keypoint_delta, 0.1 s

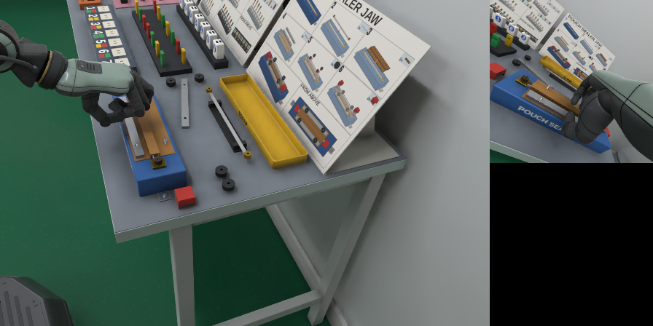R -194 494 648, 28 96 9, 91 -29 29, 10, tips 23 36 129, 24 77 131, 8 53 89, -13 49 80. Base. Camera 1361, 5 68 73, 100 -7 0

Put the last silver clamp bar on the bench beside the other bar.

R499515499500501500500501500t500500500i500500500m500500499r500500500 B500500500
